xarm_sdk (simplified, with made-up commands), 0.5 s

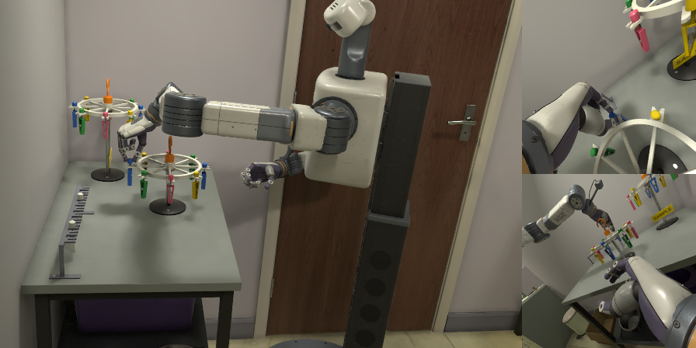R 292 -115 74, -15 97 -20, 97 19 18, 44, tips 15 17 124, 24 76 125, 7 76 126, -10 40 66, -21 39 60. L 642 71 161, 4 1 -100, -93 -35 -4, 2, tips 15 -35 124, 15 -60 126, 7 -44 66, -10 -42 59, -22 -40 53. Base. Camera -23 1523 748, 17 -92 -36, -97 -22 10
right.set_servo_cartesian([291.8, -114.9, 73.8, 137.5, -74.4, 142.3])
right.set_gripper_position(387)
right.move_thumb(15.2, 17.4, 124.2)
right.move_index(23.9, 76.2, 125.2)
right.move_middle(6.8, 75.9, 125.5)
right.move_ring(-9.7, 39.8, 65.8)
right.move_little(-21.4, 38.8, 59.7)
left.set_servo_cartesian([642.3, 70.7, 160.8, -177.5, -0.5, -69.3])
left.set_gripper_position(22)
left.move_thumb(15.0, -34.8, 124.5)
left.move_index(15.5, -60.2, 125.8)
left.move_middle(6.5, -44.3, 66.0)
left.move_ring(-9.8, -41.6, 58.5)
left.move_little(-21.5, -40.4, 53.2)
base.move(0.0, 0.0, 0.0)

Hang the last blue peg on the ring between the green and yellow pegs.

right.set_servo_cartesian([291.9, -115.0, 73.8, 137.5, -74.4, 142.4])
right.set_gripper_position(383)
right.move_thumb(15.3, 17.1, 124.2)
right.move_index(23.2, 75.9, 125.2)
right.move_middle(6.8, 76.6, 125.5)
right.move_ring(-9.8, 40.3, 65.9)
right.move_little(-21.2, 38.8, 59.8)
left.set_servo_cartesian([633.6, 66.1, 159.8, -177.5, -0.4, -69.4])
left.set_gripper_position(0)
left.move_thumb(15.1, -40.6, 122.9)
left.move_index(16.5, -54.1, 124.1)
left.move_middle(6.4, -44.1, 66.5)
left.move_ring(-9.8, -41.3, 58.7)
left.move_little(-21.1, -39.9, 53.9)
base.move(0.0, -0.1, 0.0)
